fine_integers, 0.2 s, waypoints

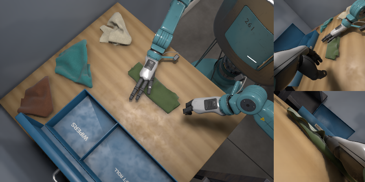R 508 -134 810, 41 21 -89, 80 39 46, 29, tips 56 104 75, 27 143 97, 4 154 102. L 427 83 954, 1 0 -100, -83 55 0, 31, tips 15 -24 124, 21 -70 125, 4 -70 125. Base. Camera 713 104 1773, -17 -24 -96, -82 57 1
50794,-13422,81016,15036,23976,5912,2947,5570,10391,7451,2700,14322,9701,441,15353,10197,42742,8331,95367,-14798,27652,-13,3088,1490,-2398,12434,2116,-7001,12518,412,-6971,12534,0,0,0

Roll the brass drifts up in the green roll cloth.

50806,-13465,80762,15029,23966,5882,2975,5680,10387,7451,2708,14322,9699,441,15349,10209,42747,8293,95355,-14798,27655,-11,3123,1491,-2401,12438,2111,-6968,12515,415,-6979,12530,-7,-13,0
